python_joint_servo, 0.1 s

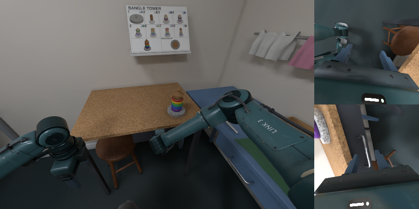R joints 85 18 -128 95 -146 73 21, 538 -145 761, 65 -29 -70, -73 0 -68, 47. L joints 49 48 -54 121 68 -107 152, 376 205 865, 0 2 -100, 100 0 0, 82. Torso joints 359. Base. Head -12 35. Camera 115 -18 1304, 80 -17 -57, -21 -98 0
right.servo_j([1.486, 0.321, -2.228, 1.651, -2.540, 1.273, 0.358])
right.gripper.move(0.047)
left.servo_j([0.858, 0.837, -0.945, 2.118, 1.195, -1.863, 2.651])
left.gripper.move(0.082)
torso.move(0.359)
base.move(0.000, 0.000, 0.000)
head.move(-0.208, 0.609)

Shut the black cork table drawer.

right.servo_j([1.554, 0.424, -2.220, 1.785, -2.475, 1.259, 0.307])
right.gripper.move(0.060)
left.gripper.move(0.088)
head.move(-0.208, 0.611)
